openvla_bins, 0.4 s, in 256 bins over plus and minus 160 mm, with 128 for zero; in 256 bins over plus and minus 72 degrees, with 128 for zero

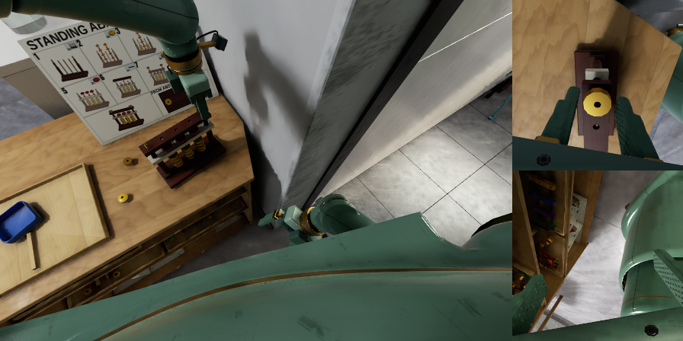R 63 186 630, -57 42 71, 75 63 22, 110. L -137 -155 535, 1 45 89, 47 78 -40, 38. Camera 1322, 0 -45 -89

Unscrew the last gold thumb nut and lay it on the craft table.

128 128 128 128 128 128 255 128 128 127 129 138 148 88
